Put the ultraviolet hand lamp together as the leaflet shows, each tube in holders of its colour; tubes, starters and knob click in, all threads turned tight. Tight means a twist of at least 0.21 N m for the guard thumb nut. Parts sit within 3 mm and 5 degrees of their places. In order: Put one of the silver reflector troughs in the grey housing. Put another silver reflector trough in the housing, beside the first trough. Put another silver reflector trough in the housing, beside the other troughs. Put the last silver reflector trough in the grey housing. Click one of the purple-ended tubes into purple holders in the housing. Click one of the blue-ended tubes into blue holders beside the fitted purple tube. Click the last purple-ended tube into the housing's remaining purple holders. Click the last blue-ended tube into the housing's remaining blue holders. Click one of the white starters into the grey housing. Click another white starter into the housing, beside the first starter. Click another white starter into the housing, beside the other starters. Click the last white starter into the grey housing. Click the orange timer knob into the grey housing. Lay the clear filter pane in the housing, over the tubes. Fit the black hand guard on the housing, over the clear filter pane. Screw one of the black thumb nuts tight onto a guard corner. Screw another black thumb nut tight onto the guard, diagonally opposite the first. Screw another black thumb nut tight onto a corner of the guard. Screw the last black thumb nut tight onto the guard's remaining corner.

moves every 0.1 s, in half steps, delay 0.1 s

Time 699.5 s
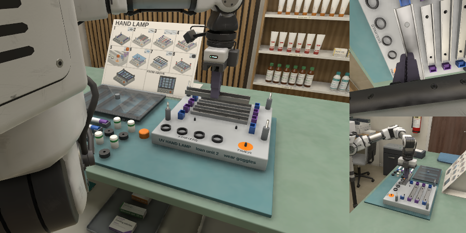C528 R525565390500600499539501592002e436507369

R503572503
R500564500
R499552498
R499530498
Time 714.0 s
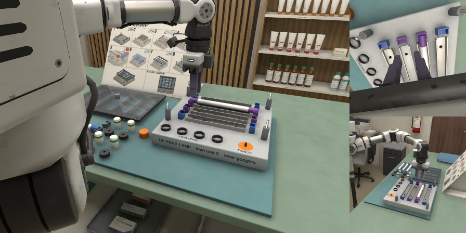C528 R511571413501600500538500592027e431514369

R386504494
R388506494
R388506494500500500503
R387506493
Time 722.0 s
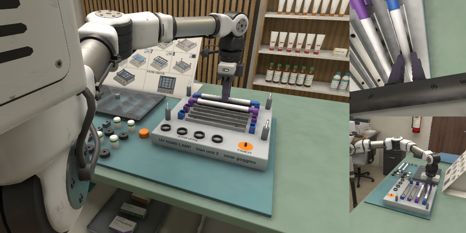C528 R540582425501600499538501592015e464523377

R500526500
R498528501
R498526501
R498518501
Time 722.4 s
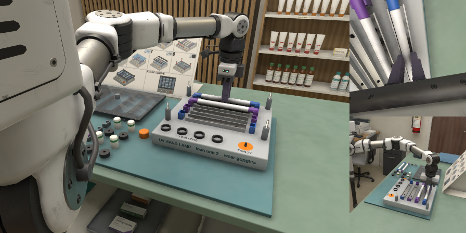C528 R540582425501600500538499592015e464523377

R498508501
R498500501
R500494500
R498492501
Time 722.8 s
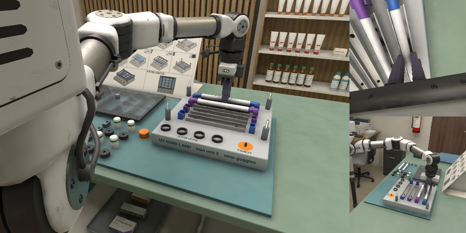C528 R540582425501600500538500592015e464522377

hold
hold
R498492501500500500512
hold
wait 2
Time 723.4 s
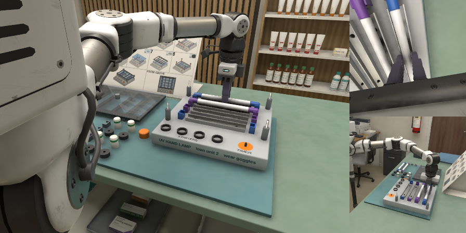C528 R540581425501600500538500592024e464522377

hold
hold
R500490500
R499470498
R486454496
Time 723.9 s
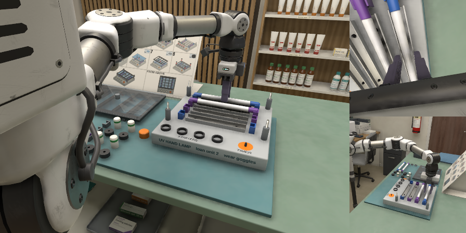C528 R540580425500600500538500592027e464522376

R462450490
R434466486
R410486483
R396502479
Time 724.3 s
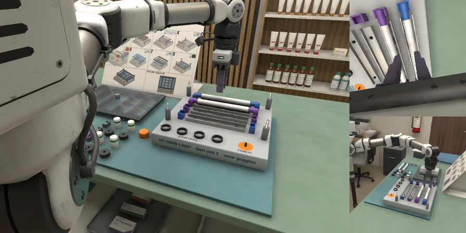C528 R533572424501600500538500592027e456517375

R392508477
R392508477
R392508477
R392506477
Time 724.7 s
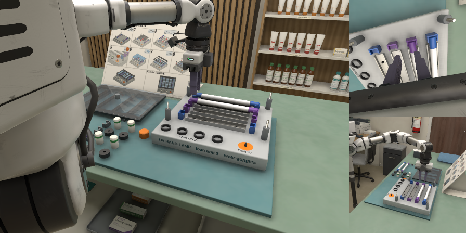C528 R511572419501600500538499592027e434515371

R392508477
R392508477498500501503
R392508477
R392506477
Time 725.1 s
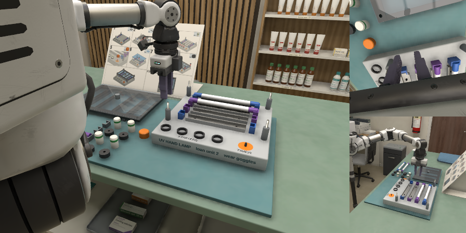C528 R489574415501600500538500592027e415515362

R392506477
R392508477
R392508477
R392508477
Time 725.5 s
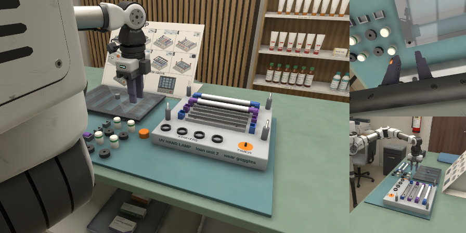C528 R467575410501600500538500592030e400516349

R392506477
R392506477
R394506476
R394508476
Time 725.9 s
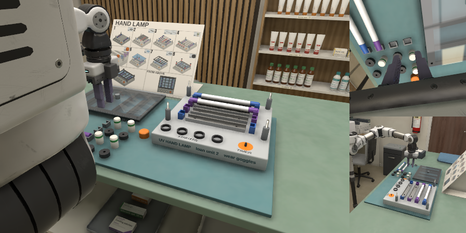C528 R445577405501600500538500592030e388517335

R392508477
R398512478
R412522482
R436534487
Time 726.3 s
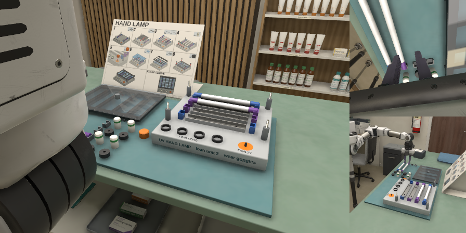C528 R423578401501600500538500592030e380519321

R465540493
R487534498
R499518498
hold
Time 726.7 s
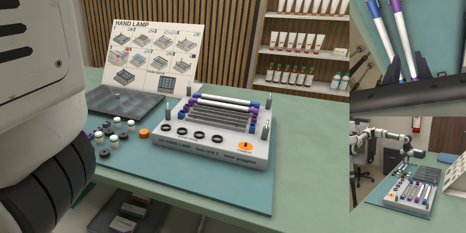C528 R414586399501600500539500592030e377523316

hold
hold
R500514500
R503530500
R503538500
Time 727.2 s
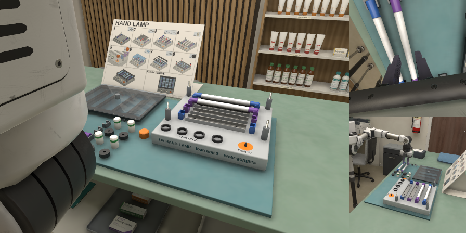C528 R414587399500600500538500592030e377524316

R502534499
R500520500
R500506500
hold
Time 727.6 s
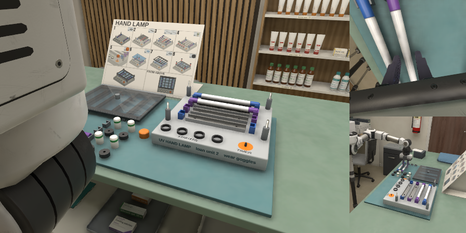C528 R414594399500600500538500592030e377527316

R500500500500500500470
hold
hold
hold
hold
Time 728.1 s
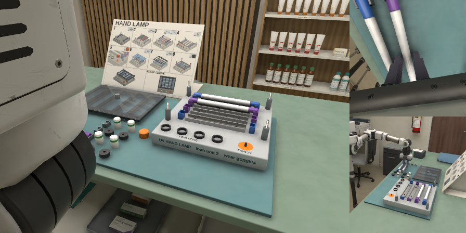C528 R414594399500600500538500592016e377527317

hold
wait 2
R502476499
R502450499
R500424500
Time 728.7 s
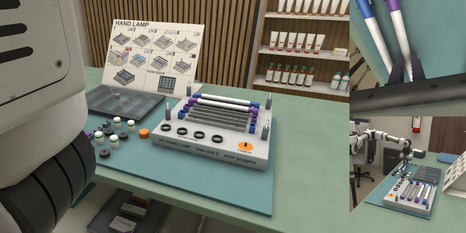C528 R415592399500600500538500592015e377526316

R500412500
R511408501
R530416501
R562440504
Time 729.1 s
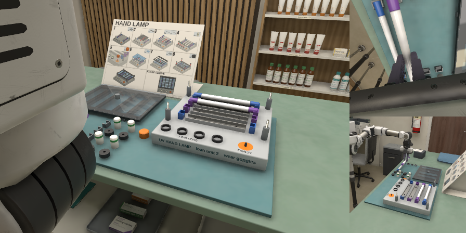C528 R416573399500600500538500592015e379516316

R593466506
R612488506
R617498506
R617500506
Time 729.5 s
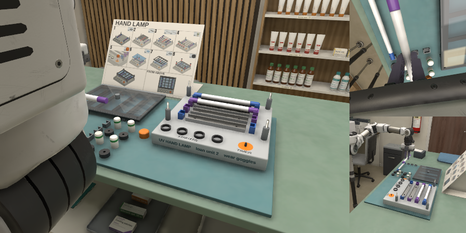C528 R432566400500600500538500592015e383512324

R617500506
R617500506
R617500506
R617498506
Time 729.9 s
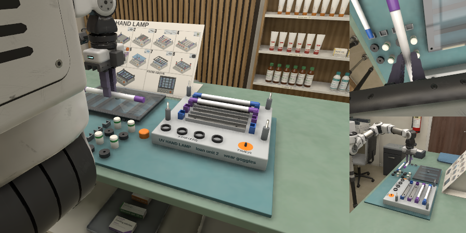C528 R456567401500600500538501592015e392510338

R617498506
R617500506
R617500506
R616500505
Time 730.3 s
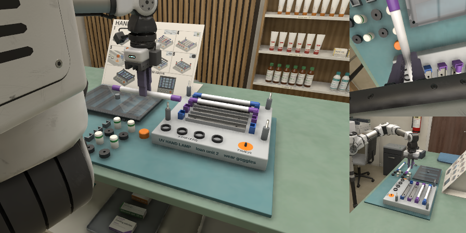C528 R481566402500600499538501592015e405508352

R616498505
R617500506
R617500506
R614502506
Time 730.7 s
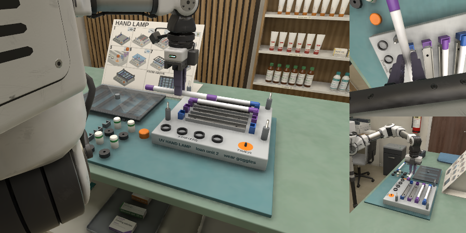C528 R505566403500600499538501592015e423507364

R609508506
R589526504
R561546503
R531554502
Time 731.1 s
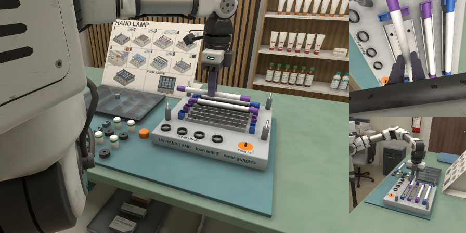C528 R527569404500600499538501592015e443509371

R511548501
R503530500
hold
hold
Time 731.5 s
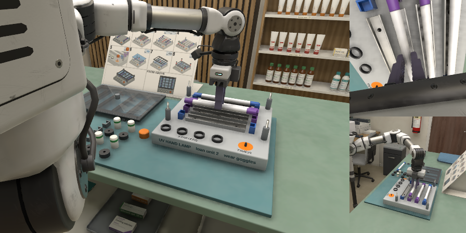C528 R531578404500600499538501592015e446513373

hold
hold
R502500499499500496500
R504504499498502491500
R502508499
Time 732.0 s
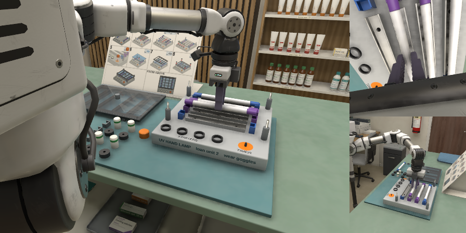C528 R531578404502600499538500592015e445514373

R498512501499500498500
R497514503500498503500
R498514501501500504500
R498516501502500506500
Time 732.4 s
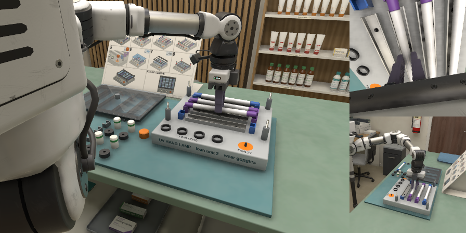C528 R531581404503600498539501592015e445516373

R500518500
R500520500501500502500
R500526500
hold
